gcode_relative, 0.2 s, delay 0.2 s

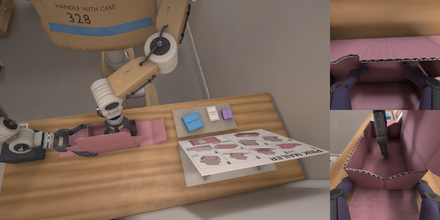R 422 -129 17, 0 85 -53, 100 0 0, 109, tips 0 -63 148, 0 62 149. L 422 -5 19, 21 -1 -98, 0 100 -1, 68, tips 0 43 146, 0 -42 147. Base. Camera 618 104 754, -37 13 -92, 16 98 7

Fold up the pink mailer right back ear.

T1 G91 G1 X0.0 Y3.9 Z9.5 A0.0 B0.0 C0.0 S96.4
T1 M100 (thumb) 0.0 -8.9 -1.0
T1 M100 (index) 0.0 12.1 -1.5
T2 G91 G1 X-0.3 Y0.6 Z0.2 A0.0 B0.0 C0.0 S74.6
T2 M100 (thumb) 0.0 -0.5 0.9
